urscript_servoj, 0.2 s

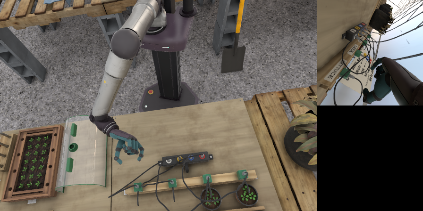R joints -5 74 -27 79 -57 -92 -44, 705 73 164, 91 38 -16, -38 92 6, 40, tips 14 8 117, 15 84 118, 7 43 74, -10 40 66, -21 39 60. Torso joints 830. Base. Camera 845 322 958, -44 -22 -87, -26 96 -11
servoj([-0.0900, 1.2881, -0.4701, 1.3719, -0.9890, -1.6126, -0.7738])
rq_move(148)
set_thumb([0.014, 0.008, 0.117])
set_index([0.015, 0.084, 0.118])
set_middle([0.007, 0.043, 0.074])
set_ring([-0.010, 0.040, 0.066])
set_little([-0.021, 0.039, 0.060])
set_torso([0.830])
set_base([0.000, 0.000, 0.0000])

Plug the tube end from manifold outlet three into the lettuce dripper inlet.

servoj([-0.1037, 1.1472, -0.5498, 1.5993, -1.1005, -1.6798, -0.7663])
rq_move(146)
set_index([0.015, 0.085, 0.119])
set_base([0.000, 0.000, -0.0005])
